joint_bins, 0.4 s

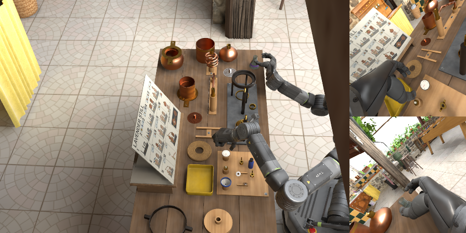R joints 39 13 -13 104 123 88 -42, 613 -392 79, 89 -41 -21, -42 -91 0, 48, tips 15 16 125, 24 78 125, 6 79 125, -10 40 66, -22 39 59. L joints 118 66 -90 108 78 -68 36, 567 292 139, 3 -1 -100, -99 17 -4, 49, tips 15 -15 124, 24 -79 125, 7 -79 125, -10 -40 66, -22 -40 59. Torso joints 133. Base. Camera 218 1381 1636, 32 -58 -75, -90 -42 -5

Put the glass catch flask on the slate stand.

134 128 130 108 129 118 138 94 128 132 128 128 123 128 128 123 128 128 128 128 128 128 128 128 128 128 128 128 128 128 129 128 128 128 128 128 128 128 128 128 128 128 128 128 128 128 128 128 128 128
